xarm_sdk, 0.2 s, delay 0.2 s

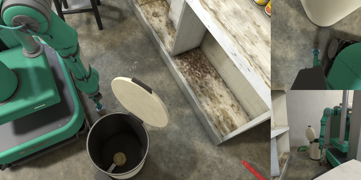R 163 328 113, 0 0 -100, 42 -91 0, 40. Camera 613 336 1173, -39 18 -90, 41 91 0
arm.set_servo_cartesian([163.4, 328.1, 112.9, -179.9, 0.1, 24.7])
arm.set_gripper_position(850)

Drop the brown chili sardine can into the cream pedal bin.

arm.set_servo_cartesian([162.7, 328.1, 91.1, -179.8, 0.0, 24.7])
arm.set_gripper_position(0)
